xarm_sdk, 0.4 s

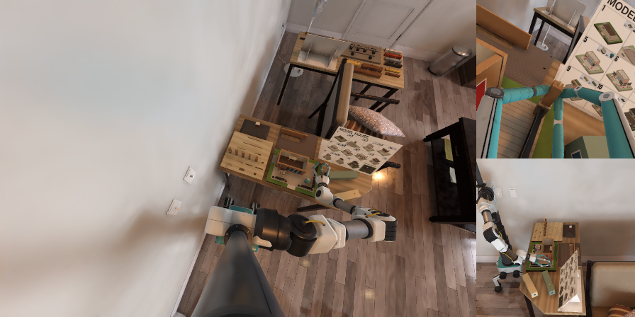R 539 -529 78, 92 -12 -38, -14 -99 -2, 9, tips 0 -17 197, 5 7 196, -3 7 196. Base. Camera 27 0 1214, 35 8 -93, 20 -98 -1
arm.set_servo_cartesian([538.6, -528.8, 78.2, -176.9, -67.5, -10.7])
arm.set_gripper_position(44)
arm.move_thumb(0.0, -16.5, 197.5)
arm.move_index(4.5, 7.1, 195.9)
arm.move_middle(-2.8, 7.2, 195.9)
base.move(0.0, 0.0, 0.0)

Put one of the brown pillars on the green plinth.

arm.set_servo_cartesian([537.6, -528.4, 73.8, -176.9, -67.3, -11.3])
arm.set_gripper_position(153)
arm.move_thumb(0.0, 11.1, 187.2)
arm.move_index(-21.0, -11.4, 181.4)
arm.move_middle(22.0, -12.0, 180.9)
base.move(0.0, -0.1, 0.0)
